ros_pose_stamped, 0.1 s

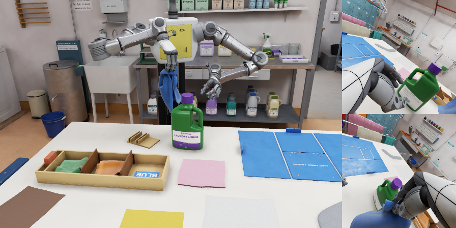R 537 -103 382, 0 0 -100, 97 25 0, 0, tips 16 39 135, 25 54 135, 7 56 137, -11 52 132. L 502 90 211, 43 -80 -42, -88 -47 0, 32, tips 15 -26 134, 25 -75 135, 7 -74 135, -11 -75 131. Base. Camera 1965 -361 746, -91 15 -40, 18 98 -4
right_pose: {position: {x: 0.5369, y: -0.1029, z: 0.3819}, orientation: {x: -0.611, y: -0.792, z: 0.001, w: 0.001}}
right_gripper: {position: 0.0003}
right_thumb: {thumb_x: 0.0165, thumb_y: 0.0386, thumb_z: 0.1350}
right_index: {index_x: 0.0249, index_y: 0.0545, index_z: 0.1353}
right_middle: {middle_x: 0.0073, middle_y: 0.0558, middle_z: 0.1369}
right_ring: {ring_x: -0.0109, ring_y: 0.0519, ring_z: 0.1317}
left_pose: {position: {x: 0.5020, y: 0.0903, z: 0.2110}, orientation: {x: 0.723, y: -0.433, z: 0.460, w: 0.278}}
left_gripper: {position: 0.0320}
left_thumb: {thumb_x: 0.0146, thumb_y: -0.0264, thumb_z: 0.1344}
left_index: {index_x: 0.0250, index_y: -0.0750, index_z: 0.1354}
left_middle: {middle_x: 0.0067, middle_y: -0.0742, middle_z: 0.1354}
left_ring: {ring_x: -0.0113, ring_y: -0.0753, ring_z: 0.1314}
base: {forward: 0.0000, left: 0.0000, turn_left: 0.000}

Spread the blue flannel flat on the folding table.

right_pose: {position: {x: 0.5365, y: -0.1023, z: 0.3822}, orientation: {x: -0.611, y: -0.792, z: 0.000, w: 0.002}}
right_gripper: {position: 0.0000}
right_thumb: {thumb_x: 0.0195, thumb_y: 0.0638, thumb_z: 0.1251}
right_index: {index_x: 0.0216, index_y: 0.0438, index_z: 0.1306}
right_middle: {middle_x: 0.0060, middle_y: 0.0460, middle_z: 0.1324}
right_ring: {ring_x: -0.0109, ring_y: 0.0525, ring_z: 0.1316}
left_pose: {position: {x: 0.5016, y: 0.0907, z: 0.2111}, orientation: {x: 0.723, y: -0.432, z: 0.461, w: 0.278}}
left_thumb: {thumb_x: 0.0147, thumb_y: -0.0263, thumb_z: 0.1344}
left_middle: {middle_x: 0.0066, middle_y: -0.0745, middle_z: 0.1355}
base: {forward: -0.0020, left: -0.0535, turn_left: -0.064}
